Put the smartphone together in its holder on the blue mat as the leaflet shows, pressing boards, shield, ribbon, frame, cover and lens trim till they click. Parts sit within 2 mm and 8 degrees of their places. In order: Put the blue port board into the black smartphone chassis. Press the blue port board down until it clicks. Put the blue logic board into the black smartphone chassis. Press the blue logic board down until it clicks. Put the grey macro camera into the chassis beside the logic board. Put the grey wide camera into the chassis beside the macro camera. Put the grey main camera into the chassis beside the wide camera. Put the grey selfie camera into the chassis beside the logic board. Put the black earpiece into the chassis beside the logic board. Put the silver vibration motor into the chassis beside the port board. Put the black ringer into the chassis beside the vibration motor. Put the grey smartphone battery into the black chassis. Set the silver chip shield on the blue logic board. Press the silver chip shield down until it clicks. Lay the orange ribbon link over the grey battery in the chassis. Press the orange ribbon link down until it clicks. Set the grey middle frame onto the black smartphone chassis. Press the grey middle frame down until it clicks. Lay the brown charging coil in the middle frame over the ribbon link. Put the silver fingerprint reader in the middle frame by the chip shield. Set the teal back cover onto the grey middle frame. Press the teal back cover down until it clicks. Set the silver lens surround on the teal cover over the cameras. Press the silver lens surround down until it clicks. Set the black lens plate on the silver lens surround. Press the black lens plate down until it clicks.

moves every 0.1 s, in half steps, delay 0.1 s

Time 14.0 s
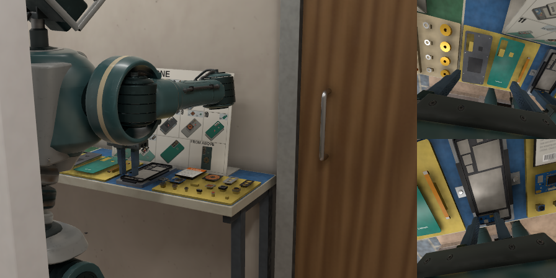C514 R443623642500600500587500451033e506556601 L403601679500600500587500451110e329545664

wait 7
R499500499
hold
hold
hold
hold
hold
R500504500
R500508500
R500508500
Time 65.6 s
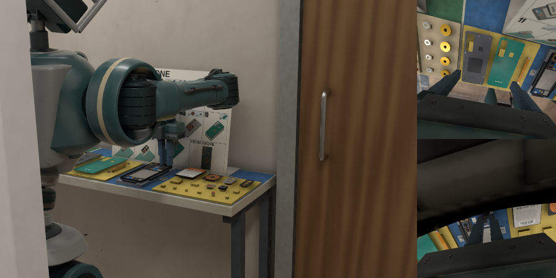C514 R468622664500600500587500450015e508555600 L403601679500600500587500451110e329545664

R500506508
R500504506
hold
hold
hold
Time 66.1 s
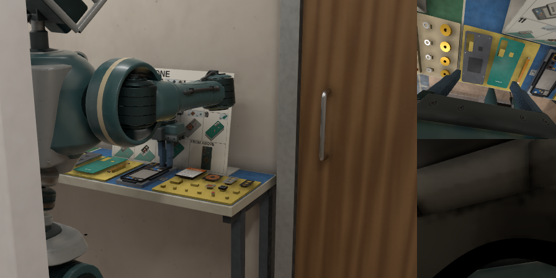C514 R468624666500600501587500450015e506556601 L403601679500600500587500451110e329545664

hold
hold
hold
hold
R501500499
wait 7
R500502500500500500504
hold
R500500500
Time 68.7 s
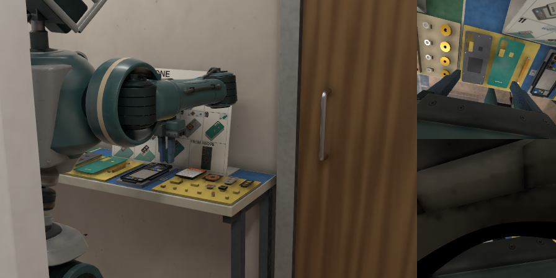C514 R469620665500600501587500450019e507555601 L403601679500600500587500451110e329545664

R539498433
R550498415
R556502405497498500500
R556502405
R555500407
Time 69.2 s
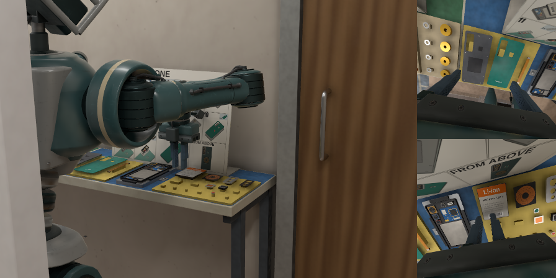C514 R481620645500600500587500451019e522552587 L403601679500600500587500451110e329546664

R555500407500500500500
R556500405
R555502407
R550502415
R542506427e523494418
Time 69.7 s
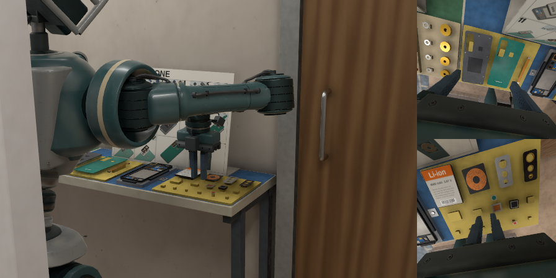C514 R494620623500600501587501451019e536551562 L403601679500600500587500451110e329546663

R534508442499498499500
R526510456
R518512468
R513510480
R508508488
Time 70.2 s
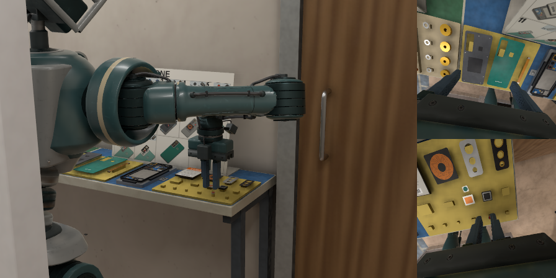C514 R502622608500600500587500451019e540551546 L403601679500600500587500451110e329545664

R504508493
R501506496
R501504499
hold
hold
hold
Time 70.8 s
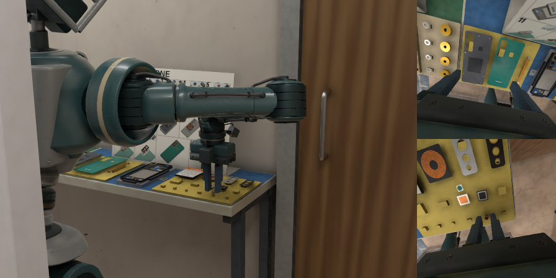C514 R503624607500600500587500451019e540552544 L403601679500600500587500451110e329545664

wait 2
R500504500500500500497
R500508500
hold
R500504500
hold
R500500500500500500497
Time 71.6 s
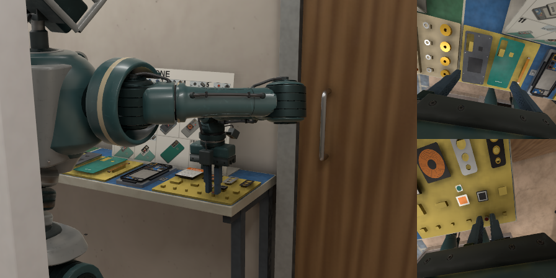C514 R503625607500600500587500451016e540552544 L403601679500600500587500451110e329545664

R500500500
R500500500500500500497
hold
R500500500500500500497
hold
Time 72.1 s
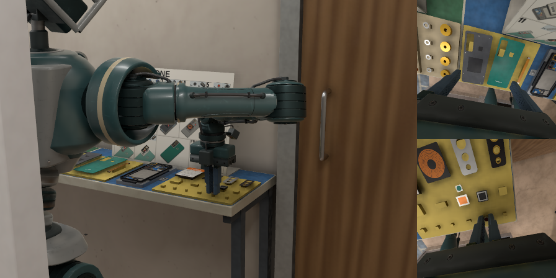C514 R503625607500600500587500451010e540552544 L403601679500600500587500451110e329545664

hold
hold
R497494500
R494486503
R478474512
R460470523
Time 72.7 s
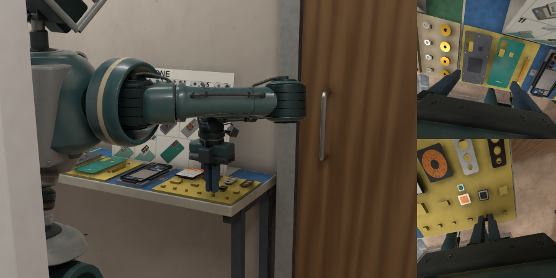C514 R502623608500600500587500451009e540552544 L403601679500600500587500451110e329545664

R437478537
R420492547
R412500550e472498599 Le500502500
R412500550e465498598
R415500550501502501500e458500594
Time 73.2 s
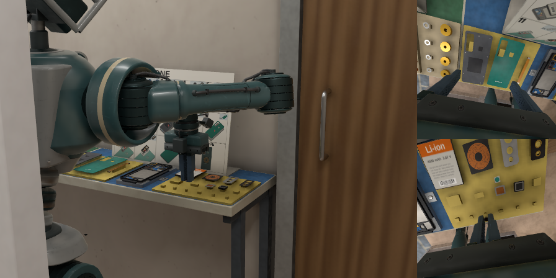C514 R484619618501600500587499451009e536551562 L403601679500600500587500451110e329545664

R413500551
R412500550
R413500548499500501500
R422506545
R431512540
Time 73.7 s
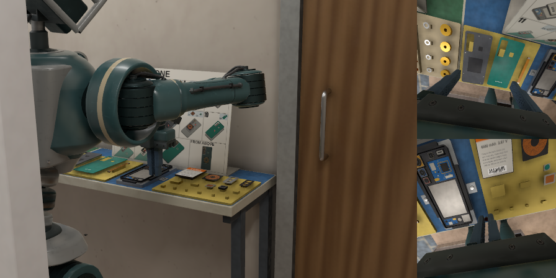C514 R463619630500600500587500451009e523552586 L403601679500600500587500451110e330545664

R445514531
R457512523
R472512516
R482512511
R490510508
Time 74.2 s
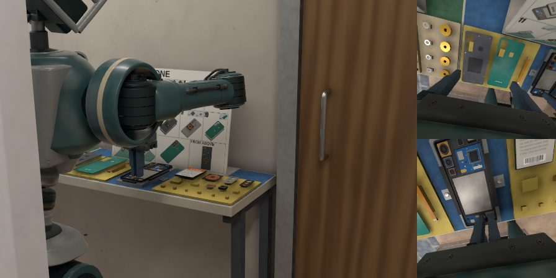C514 R449623638500600499587500450009e512555597 L403601679500600500587500451110e329545664

R493506505
R496504502
hold
R500502500
hold
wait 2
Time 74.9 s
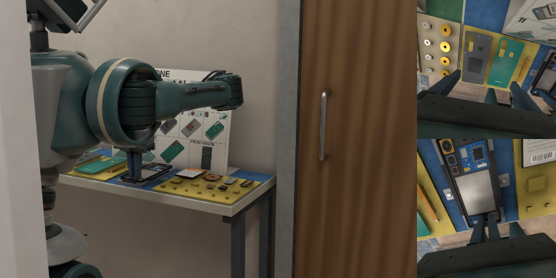C514 R448624638500600500587500451009e511556598 L403601679500600500587500451110e329545664

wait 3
R500502500
R500504500500500500504
hold
hold
R500494500
R500488500
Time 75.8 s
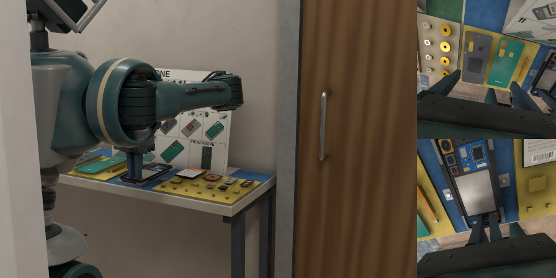C514 R448625638500600500587500451013e511556598 L403601679500600500587500451110e329545664

R500488500
R500494500
hold
hold
R503492500500500500515
R507486498
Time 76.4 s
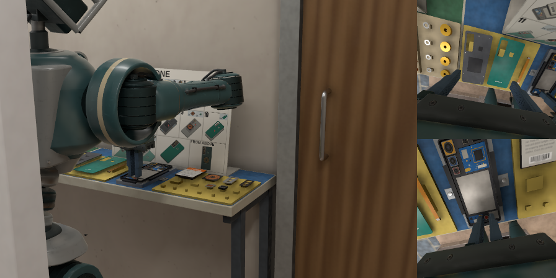C514 R448623638500600500587500451013e511555598 L403601679500600500587500451110e329545664

R524484492
R544488484500502500500
R571494475
R589498470
R597500467
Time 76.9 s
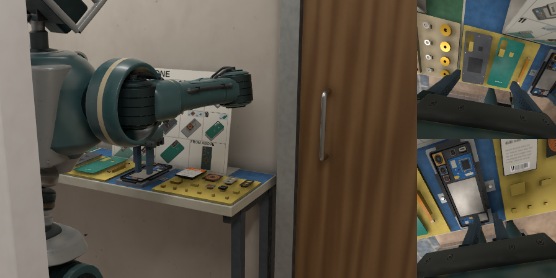C514 R457620635500600500586500450028e518553592 L403601679500600500587500451110e329545664

R599500465
R599500465500502500500e553486421
R599500468e545488420
R597500467
R597502467499502499500
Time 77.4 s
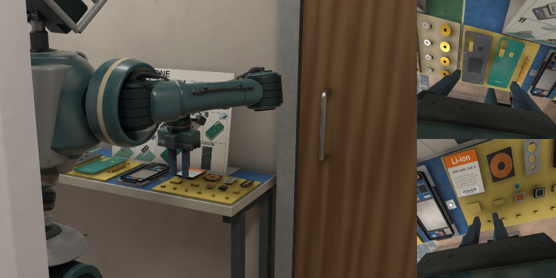C514 R483620627499600501586501449028e532551571 L403601679500600500587500451110e329546664

R589502470
R577504475
R560506479
R546510485
R532512488
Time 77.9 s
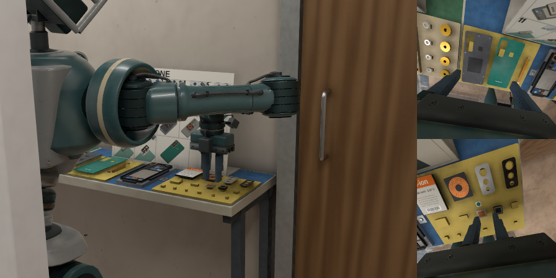C514 R504621619500600500586500448028e539551554 L403601679500600500587500451110e329546664

R521510492
R512508495
R508506500
R506506500
R503504500
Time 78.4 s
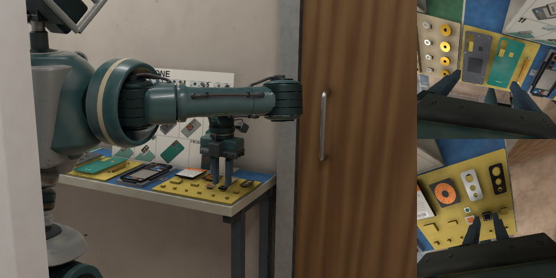C514 R509623618500600500586500448028e539552550 L403601679500600500587500451110e329546664

hold
R500500500
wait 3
R500504500500502500497
R500508500
hold
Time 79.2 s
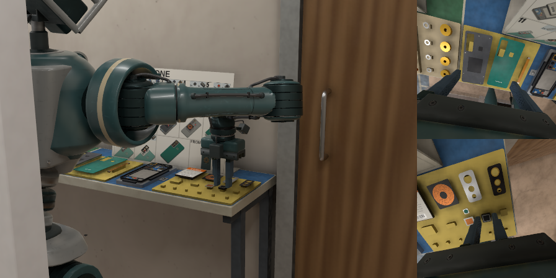C514 R510624617500600500585500448025e539553550 L403601679500600500587500451110e329546664

R500504500
R500502500500500500497
hold
R500500500500500500497
hold
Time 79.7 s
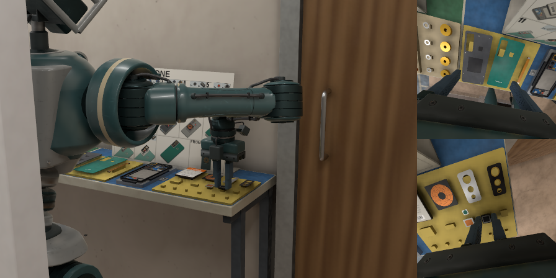C514 R510625617500600500585500448020e539553550 L403601679500600500587500451110e329546664

R500500500500500500497
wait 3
R497492500
R493484502
R476474508
R457470515500498500500e496486531
R433478523e490486547
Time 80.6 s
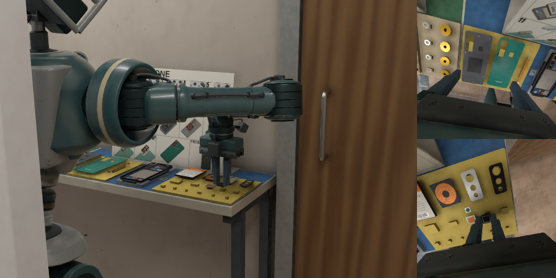C514 R508622618500600500585500447020e539552551 L403601679500600500587500451110e329546664

R416492527500498500500e484496566
R409500529e477502573
R407502529e471502577
R407500529500498500500e467500578
R408500530
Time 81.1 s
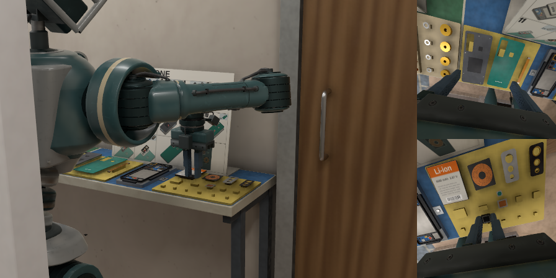C514 R487619625500600500586500449020e534551568 L403601679500600500587500451110e329545664

R408500530
R409502529501498501500
R416504527
R428508524
R443512518
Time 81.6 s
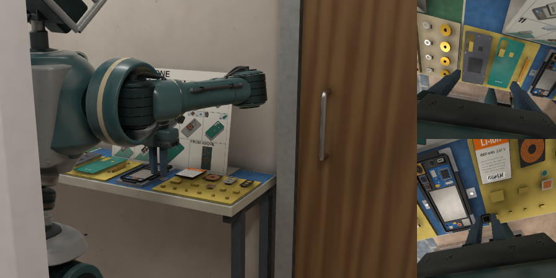C514 R463620632500600500587500450020e522552587 L403601679500600500587500451110e330545664

R457512515
R471512511
R481510507
R489508503
R493506502
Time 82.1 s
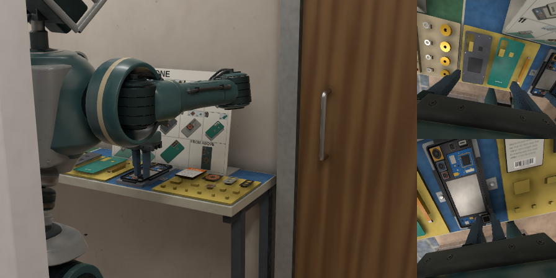C514 R453622636500600500587500450020e515555595 L403601679500600500587500451110e329545664

R496506502
hold
hold
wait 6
R500502500
R500502500500500500504
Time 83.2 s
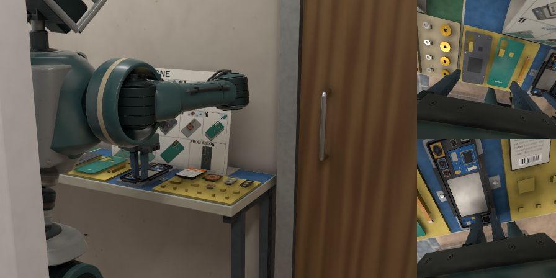C514 R452624636500600500587500450020e514555595 L403601679500600500587500451110e329545664

hold
hold
hold
hold
R500494500
R500490500
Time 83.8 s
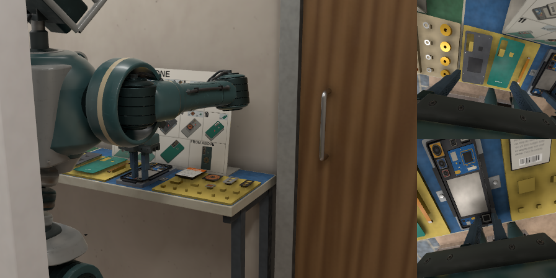C514 R452624636500600500587500450024e514555595 L403601679500600500587500451110e329545664

R500490500
R500494500
R500496500
hold
hold
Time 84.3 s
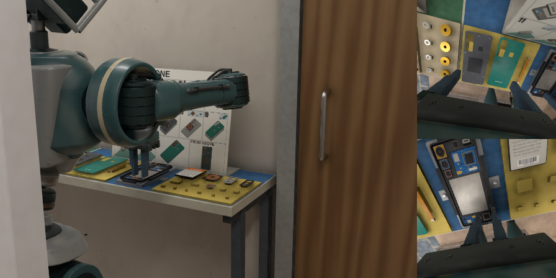C514 R452622636500600500587500450024e514554595 L403601679500600500587500451110e329545664

hold
R503494500500500500540
R506488503500500500540
R522488509500500500540
R539492516500500500532
R562498524
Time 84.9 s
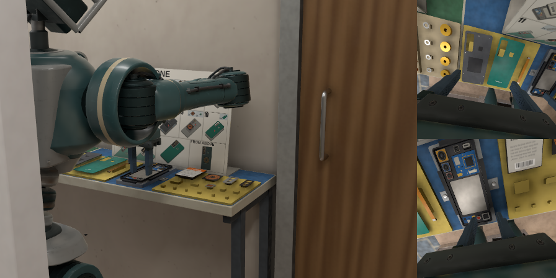C514 R454620637500600500587500450047e515553594 L403601679500600500587500451110e329545664

R577500529500502500500
R584500533
R582500534500502500500
R577502532500502500500
R566504525
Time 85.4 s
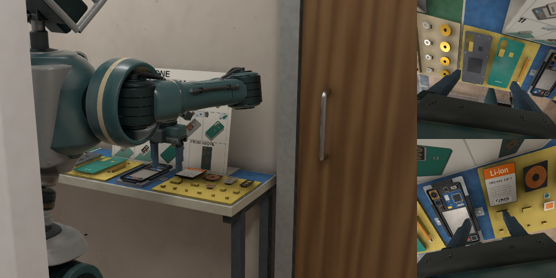C514 R473620644500600500586500449070e521553588 L403601679500600500587500451110e329545664

R552508520
R540510515
R527512511
R519510506500502500500
R512508505
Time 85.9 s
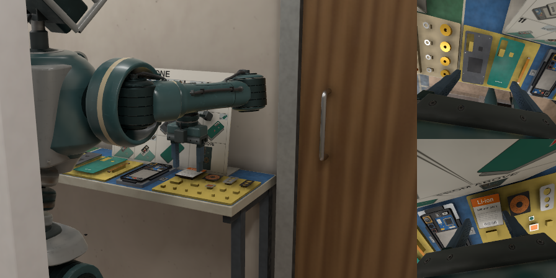C514 R486622649500600500586501449070e524554585 L403601679500600500587500451110e329545664

R507506504
R503504503
R500504500
R500502500
hold
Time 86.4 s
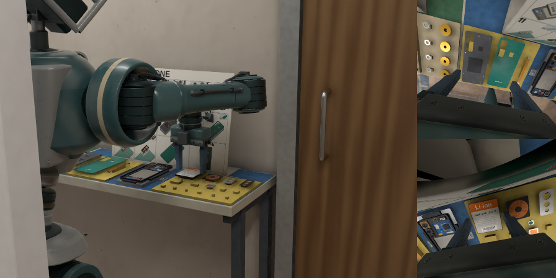C514 R487623650499600500585501448070e524555585 L403601679500600500587500451110e329545664

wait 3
R500504500500500500497
R500508500
hold
R500504500
R500502500500500500497
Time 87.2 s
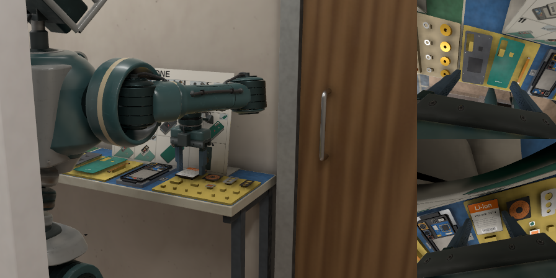C514 R487624650499600500585500448067e524556585 L403601679500600500587500451110e329545664

hold
R500500500500500500497
hold
R500500500500500500497
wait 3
R497494500
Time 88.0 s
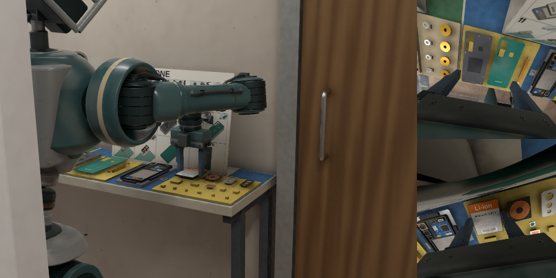C514 R487625650500600500585500448062e524556585 L403601679500600500587500451110e329545664

R492484500
R473474500
R450470501500498500500e485476519
R421478501e469480537
R404492502499498499500e460492545
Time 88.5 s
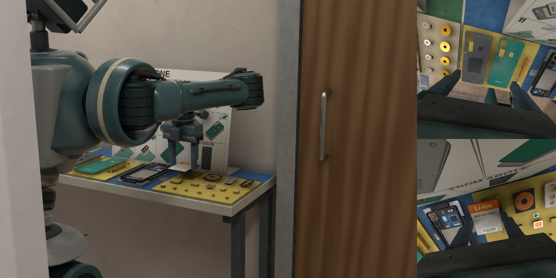C514 R480620650499600500586501449062e522553587 L403601679500600500587500451110e329545664

R402504501e455508543
R415508501500498500500e458512538
R432510501e466510529
R448512501e470506524
R465512500
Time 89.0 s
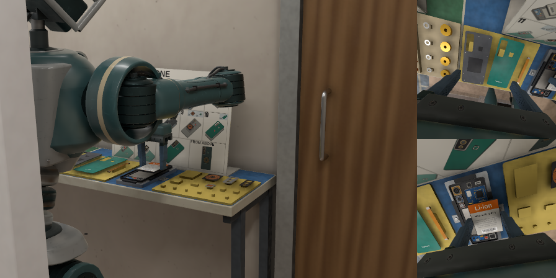C514 R458621650500600500586500450062e512553597 L403601679500600500587500451110e329545664

R476508503
R486510501500498500500
R492508500
R496504499
R499502499
